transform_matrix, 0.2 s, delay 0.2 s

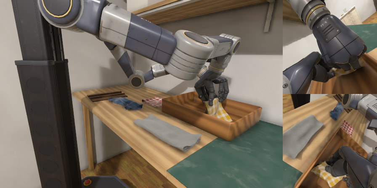R 541 -28 867, 21 -27 -94, -56 76 -34, 0, tips 15 35 125, 21 49 125, 4 49 126, -13 47 122, -27 49 110. L 620 22 868, 20 -28 -94, -56 75 -34, 1, tips 16 -35 126, 21 -51 126, 4 -50 127, -13 -47 122, -27 -49 109. Base. Camera 241 -620 1070, 4 96 -27, 100 -3 1
right matrix: -0.801 -0.562 0.205 0.541 -0.598 0.755 -0.268 -0.028 -0.005 -0.337 -0.941 0.867; gripper: 0.000; thumb: 0.015 0.035 0.125; index: 0.021 0.049 0.125; middle: 0.004 0.049 0.126; ring: -0.013 0.047 0.122; little: -0.027 0.049 0.110
left matrix: -0.801 -0.564 0.201 0.620 -0.599 0.752 -0.275 0.022 0.004 -0.341 -0.940 0.868; gripper: 0.001; thumb: 0.016 -0.035 0.126; index: 0.021 -0.051 0.126; middle: 0.004 -0.050 0.127; ring: -0.013 -0.047 0.122; little: -0.027 -0.049 0.109
base: 0.000 0.000 0.000

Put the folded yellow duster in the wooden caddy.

right matrix: -0.801 -0.562 0.205 0.534 -0.598 0.755 -0.268 -0.018 -0.005 -0.337 -0.941 0.856; thumb: 0.017 0.052 0.119; index: 0.020 0.042 0.122; middle: 0.005 0.043 0.123
left matrix: -0.801 -0.564 0.201 0.613 -0.598 0.752 -0.275 0.032 0.004 -0.341 -0.940 0.857; gripper: 0.000; thumb: 0.017 -0.053 0.120; index: 0.020 -0.043 0.123; middle: 0.004 -0.043 0.124; little: -0.027 -0.048 0.109
base: 0.000 0.000 -0.001
